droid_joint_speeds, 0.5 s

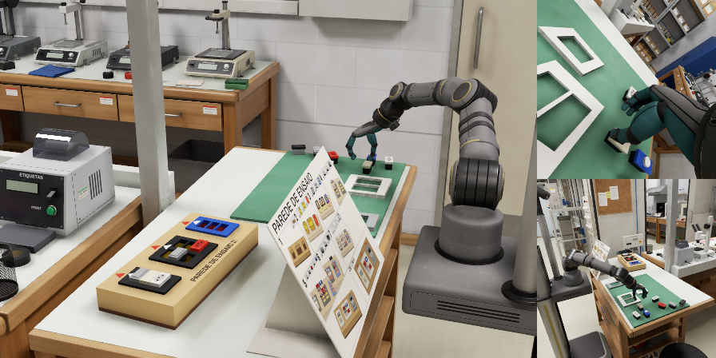R joints 88 59 47 63 -7 51 -63, 398 -454 68, 0 0 -100, 100 1 0, 36, tips 12 15 104, 18 64 105, 3 64 105. Torso joints 586. Base. Camera 17 1475 793, 30 -87 -38, -95 -33 0

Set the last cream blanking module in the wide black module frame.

[-0.06, 0.13, -0.03, -0.27, 0.00, 0.13, -0.07, 0.55, 0.000, 0.000, 0.000, 0.000, 0.000, 0.000, 0.000, 0.000, 0.000, 0.000, 0.000, 0.000, 0.000]
